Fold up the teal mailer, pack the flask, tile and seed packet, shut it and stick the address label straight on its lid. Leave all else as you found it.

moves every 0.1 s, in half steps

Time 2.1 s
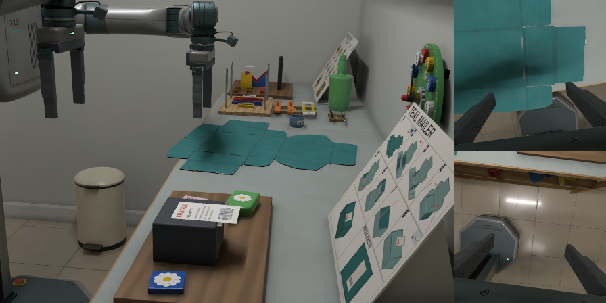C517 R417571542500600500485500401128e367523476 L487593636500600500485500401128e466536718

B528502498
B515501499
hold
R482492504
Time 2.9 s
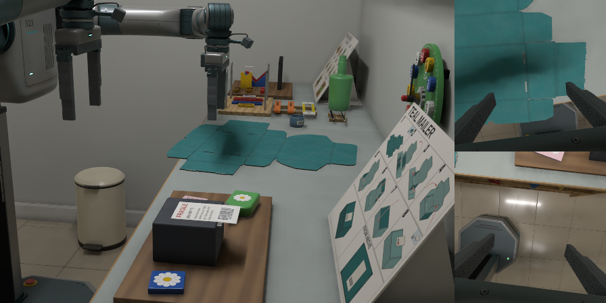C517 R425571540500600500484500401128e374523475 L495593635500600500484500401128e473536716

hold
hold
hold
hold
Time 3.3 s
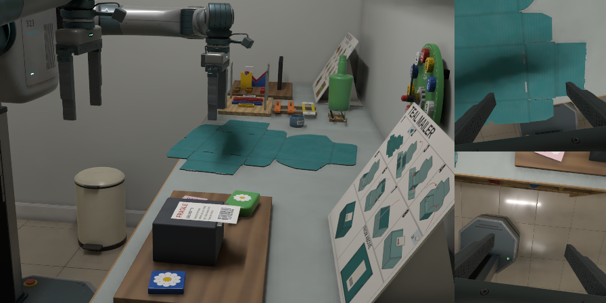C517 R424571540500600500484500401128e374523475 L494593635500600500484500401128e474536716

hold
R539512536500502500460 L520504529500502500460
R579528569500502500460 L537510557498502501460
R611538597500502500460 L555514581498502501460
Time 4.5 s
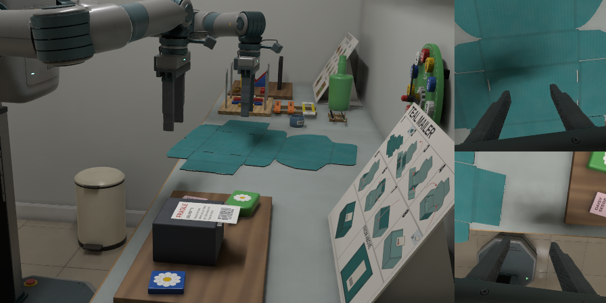C517 R472588579499600502480501402072e427527506 L518600667499600498480498402072e468539737

R620544600 L558516584
R620544600501502496500 L558514584498504501500
R623542601501504496500 L558516584
R623542601 L558516584500504500500
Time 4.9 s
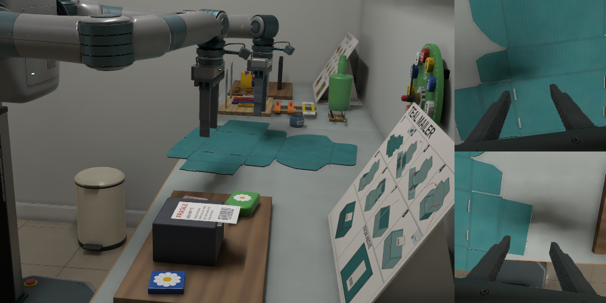C517 R493596596499600502478502402072e442532526 L529603682498600497478496403072e466540741

R622542600503504497500 L558520582499502498500
R622546598 L559528578499502498500
R617556591 L555540568499502498500
R600580571501502496500 L546562546
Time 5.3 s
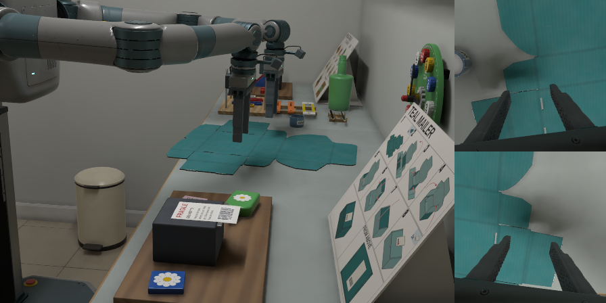C517 R514604614499600504477503403072e453536551 L539608695498600496476495403072e466542741

R577602545 L533576523
R548582518501502496500 L517560507
R522546503 L506530498
hold
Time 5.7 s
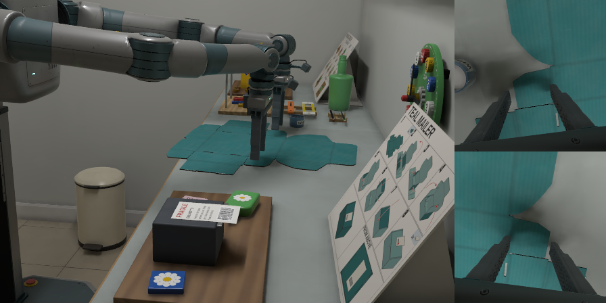C517 R524618620500600504476504403072e455544566 L544619699498600496476496403072e467547737

hold
hold
hold
hold
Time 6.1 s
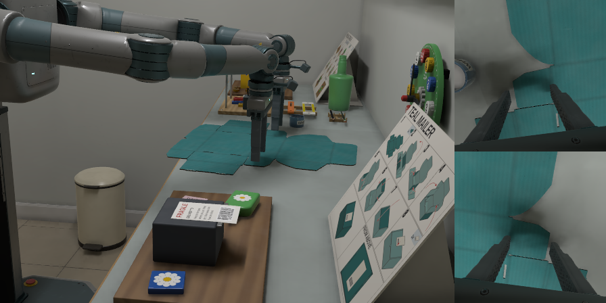C517 R524619620501600504476504403072e455544566 L544619699499600496476496403072e467547737

hold
R496494495 L496494495
hold
L497494497
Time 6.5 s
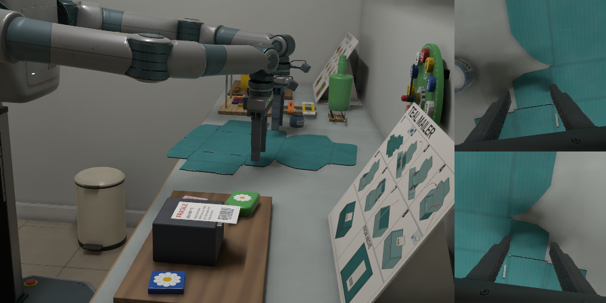C517 R524619619501600504476504403072e455544565 L544619698499600496476496403072e467547737

R496498499
hold
hold
R495512497 L495510497
R495526497 L493524498
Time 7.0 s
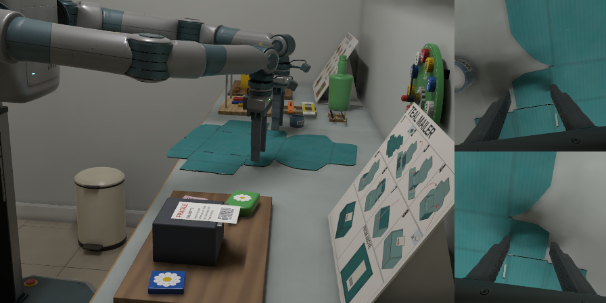C517 R524619619501600504476504403072e455544565 L544619698499600496476496403072e467547737

R495532497 L494530500
R496526501 L496526499
R497516505 L496514495
R499506509 L494506489
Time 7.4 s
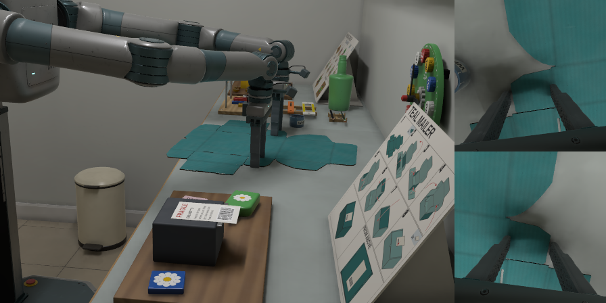C517 R524623619501600504476504403072e455547566 L544623698499600496476496403072e467549737

R500506513 L493506485
R501506516 L492504482
hold
hold
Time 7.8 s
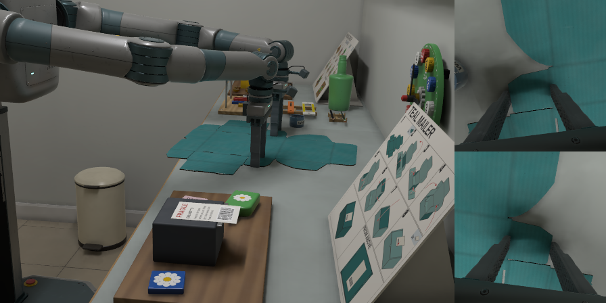C517 R524623620501600503476503403072e455547568 L543623697499600497476497403072e467549736

hold
R499502511494500502500 L494500487506502498500
R499498511486500502500 L496496487513502496500
R500494513478500505500 L494492487522500495500
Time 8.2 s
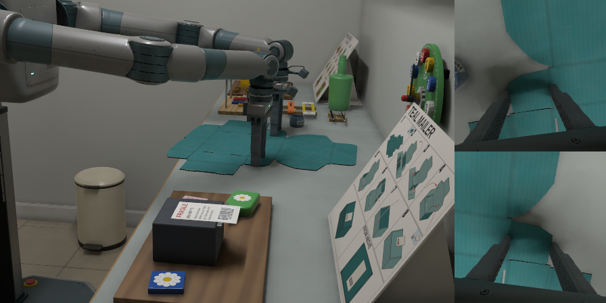C517 R524623620500600500476500403072e455546571 L543623697501600500476500403073e467549736

R500492513477500505500 L496490487523500495500
R499482517 L495480483
R500470521499500498500 L493468479500502500500
R502458525511500496500 L491458473489502504500
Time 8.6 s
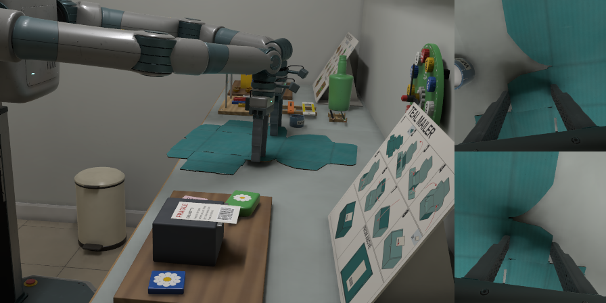C517 R525621621497599489476488404074e456544581 L543620697503599511476512403074e468546734

R502450531517500495500 L489450466483502505500
R503450537521498493500 L487450460480502504500
R503458535522498495500 L488458462478500505500
R496480508523500495500 L495482491478500505500
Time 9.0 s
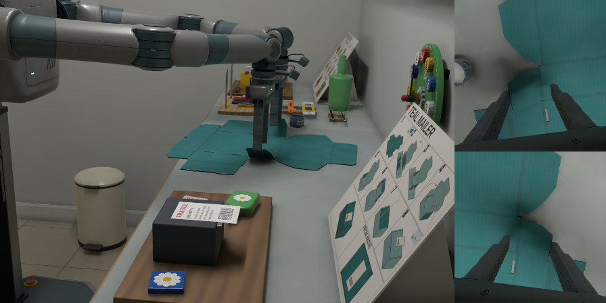C517 R525612624500600497476497403073e456539577 L542612693501600503476503403074e468543735

R488502476522500495500 L503504522477500507500
R485530459522500495500 L506530538479500507500
R487542460520500496500 L505542536480500504500
R490544476516500497500 L500544521486500502500
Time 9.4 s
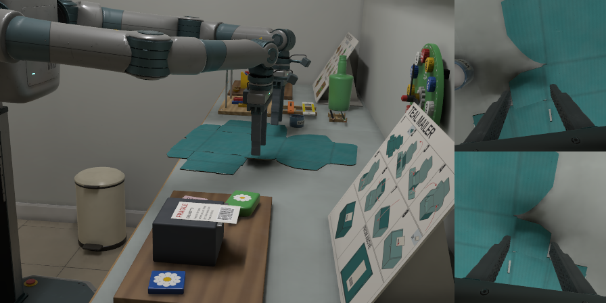C517 R524616620502600508476509403072e455543562 L543615697497600491476491403072e466546738

R494540494511500496500 L498540507490500501500
R499524509 L494524489
R502508518504500499500 L493506479496500501500
R502480520510500499500 L491480473490500503500
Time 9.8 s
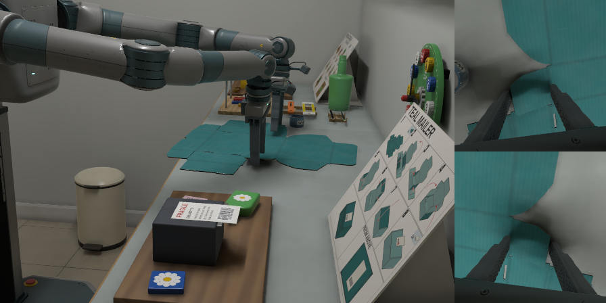C517 R524621621503599513476514404072e454547559 L543621697497599486476486404072e466549739

R502458520520500496500 L492456475480500504500
R503442524527500493500 L490444474475500506500
R505442530529500493500 L490444468473500507500
R507454536527500493500 L488454462473500507500
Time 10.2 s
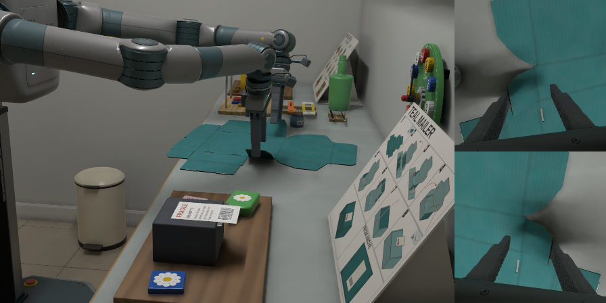C517 R525613625506596526477526406072e453546555 L542613693494596474477474406072e466548739

R508470537525500494500 L487468458475500506500
R508486544 L485484454
R509498548510500497500 L484498450
R511504553 L484504444
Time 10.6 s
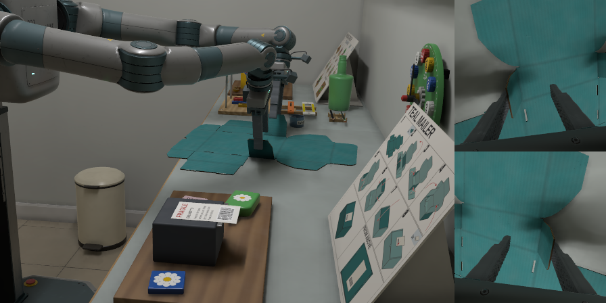C517 R527610632508593536478537410072e453548556 L540610686491593464478463410072e466548739

R511506553 L484506444
R510510551 L485508446
R509514548 L484512449
R507522542 L485522454
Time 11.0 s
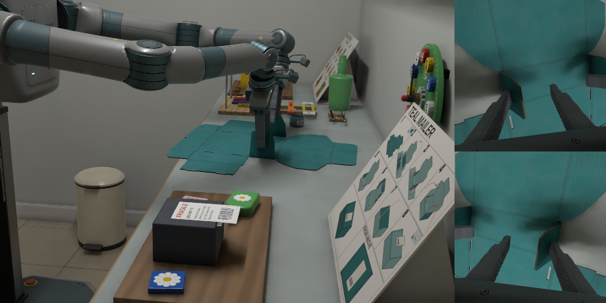C517 R529612641509593536477537410072e454548565 L538611677491593464478463410072e466550737

R505528536 L487530460
R504532526 L490534470
R502532518 L491532480
L494520489
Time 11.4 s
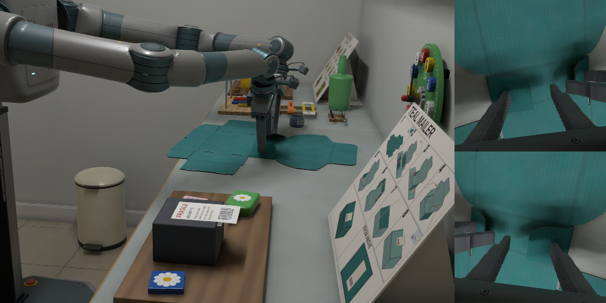C517 R530617646509593536478537410072e455551572 L537617671491593464478463410072e467553735

R498504501 L497504497
R492474482 L501472516
R487444458500500500500 L506442540
R481422435492500502500 L514420563508500498500
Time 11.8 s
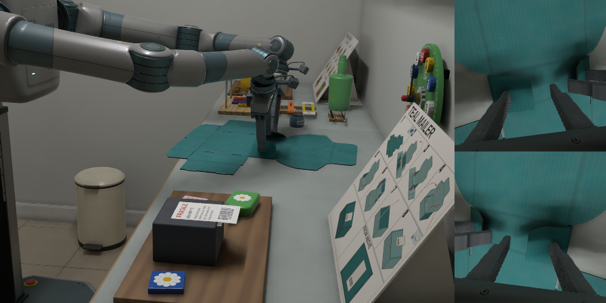C517 R530615644509593536477537410072e455550569 L537615674491593464478463410072e466552736

R479416427482500504500 L514416569517500495500
R480424437477500505500 L511424560523500495500
R478438450477500505500 L501440550523500495500
R446464475481500506500 L464464545520500496500
